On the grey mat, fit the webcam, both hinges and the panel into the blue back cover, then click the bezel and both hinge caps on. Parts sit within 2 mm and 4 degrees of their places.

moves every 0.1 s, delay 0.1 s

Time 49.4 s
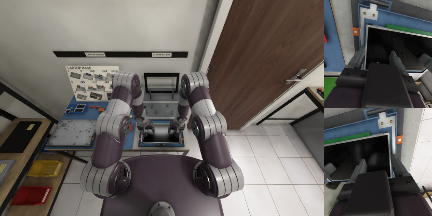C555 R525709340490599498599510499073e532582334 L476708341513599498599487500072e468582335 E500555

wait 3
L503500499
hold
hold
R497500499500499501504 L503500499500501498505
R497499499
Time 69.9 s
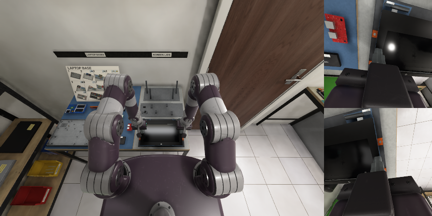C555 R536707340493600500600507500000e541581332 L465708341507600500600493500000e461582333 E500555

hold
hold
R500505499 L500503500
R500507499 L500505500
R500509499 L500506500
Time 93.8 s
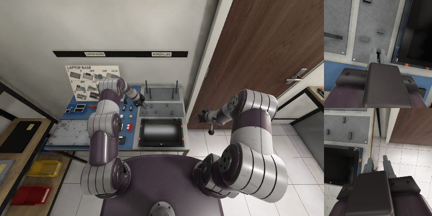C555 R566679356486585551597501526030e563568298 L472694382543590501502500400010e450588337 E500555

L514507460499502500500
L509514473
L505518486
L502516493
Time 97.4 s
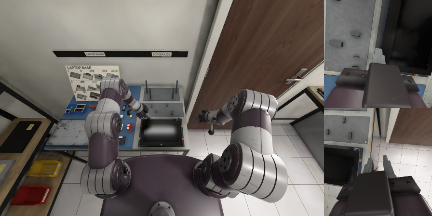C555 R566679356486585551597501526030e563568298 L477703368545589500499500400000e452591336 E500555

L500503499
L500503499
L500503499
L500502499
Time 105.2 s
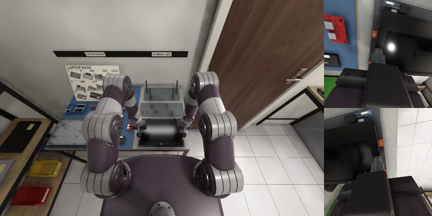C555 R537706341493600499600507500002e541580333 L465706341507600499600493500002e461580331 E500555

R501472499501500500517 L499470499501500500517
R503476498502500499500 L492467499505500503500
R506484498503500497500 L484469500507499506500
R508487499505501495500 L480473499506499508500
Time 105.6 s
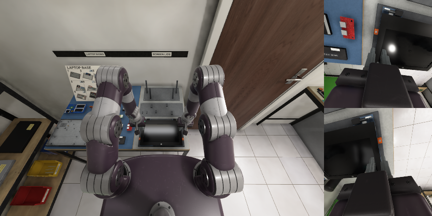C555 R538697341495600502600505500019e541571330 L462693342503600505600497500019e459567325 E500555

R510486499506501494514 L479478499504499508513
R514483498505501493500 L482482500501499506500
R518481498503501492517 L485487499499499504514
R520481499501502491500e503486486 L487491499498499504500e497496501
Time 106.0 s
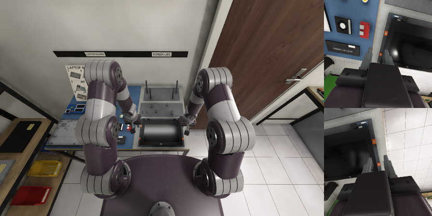C555 R544690342505599510600496499050e542565320 L454685342494599508600506501046e457560323 E500555

R522480498498502492500e505484494 L489492499498500503504e499497499
R521480497495501497500 L491491497497500500500e493495495
R519482496494500501500 L491490497497500498500
R517485496494500505500 L490488498496500497500
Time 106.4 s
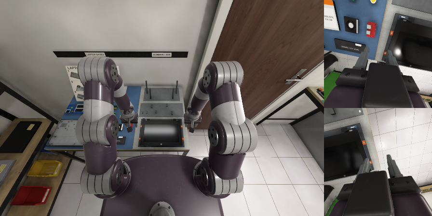C555 R552682341510599505599490498050e547558319 L450682342493600504600507502050e454557321 E500555

R515485497494500508500 L488486498496500495500
R511487497496499509500 L489486498497501493500
R507489498499498510500 L490487498499501491500
R504493499500498508500 L493490499500501493500
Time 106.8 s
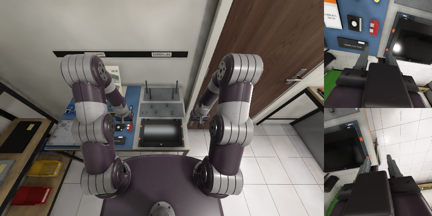C555 R557676340497600499600503499050e555553317 L445676341503600500600497501050e447553317 E500555

R502496500501499505500 L496494500500501495500
L498497500
R501499499
hold
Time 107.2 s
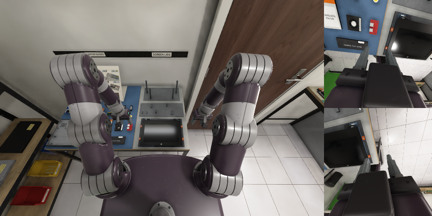C555 R558675341492600500600508500050e558553316 L444675341507600500600493500050e444553316 E500555

hold
hold
hold
L500500499
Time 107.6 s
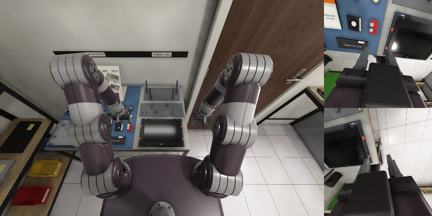C555 R558675341492600500600508500050e558553316 L444675341507600500600493500050e445553316 E500555

hold
hold
hold
hold
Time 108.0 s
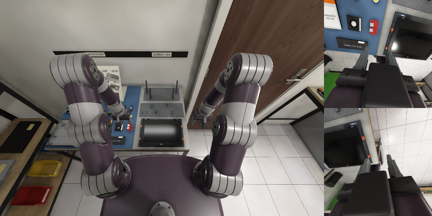C555 R558675341492600500600508500050e558553316 L444675341507600500600493500050e445553316 E500555

done
